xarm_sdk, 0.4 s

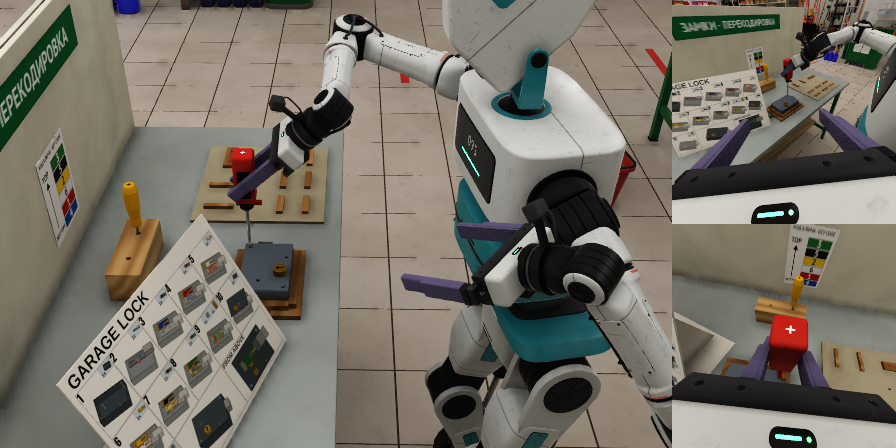R 563 -181 195, 74 -11 -67, -14 -99 0, 42. L 275 247 320, 53 -75 -41, -78 -62 13, 128. Base. Camera 573 1113 1043, -13 -80 -59, -99 16 0
right.set_servo_cartesian([562.8, -180.9, 194.8, -179.9, -48.2, -8.4])
right.set_gripper_position(277)
left.set_servo_cartesian([274.7, 247.1, 319.5, 162.8, -64.7, -35.8])
left.set_gripper_position(850)
base.move(0.0, 0.0, 0.0)

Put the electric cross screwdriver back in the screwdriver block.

right.set_servo_cartesian([561.8, -180.8, 200.8, -179.9, -48.2, -8.4])
right.set_gripper_position(211)
left.set_servo_cartesian([274.2, 247.2, 319.2, 162.8, -64.7, -35.8])
base.move(-0.1, 0.0, 0.0)
